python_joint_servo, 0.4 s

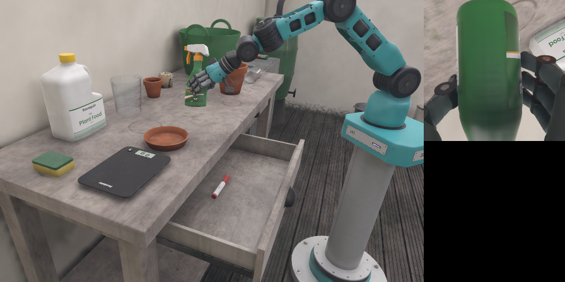R joints 13 46 79 13 9 -47, 720 -223 1026, 64 -36 -68, 74 55 40, 45, tips 0 -33 122, 19 26 123, 0 26 123, -19 26 123. Camera 1063 767 1361, -34 -82 -46, -93 36 3
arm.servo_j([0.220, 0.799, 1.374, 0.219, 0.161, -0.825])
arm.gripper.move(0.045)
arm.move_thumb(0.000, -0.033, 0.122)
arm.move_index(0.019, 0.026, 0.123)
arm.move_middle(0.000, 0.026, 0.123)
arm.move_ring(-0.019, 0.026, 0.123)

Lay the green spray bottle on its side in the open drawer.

arm.servo_j([0.189, 0.649, 1.678, 0.029, 0.012, -0.440])
arm.gripper.move(0.030)
arm.move_thumb(0.000, -0.004, 0.113)
arm.move_index(0.019, 0.010, 0.119)
arm.move_middle(0.000, 0.011, 0.119)
arm.move_ring(-0.019, 0.009, 0.119)
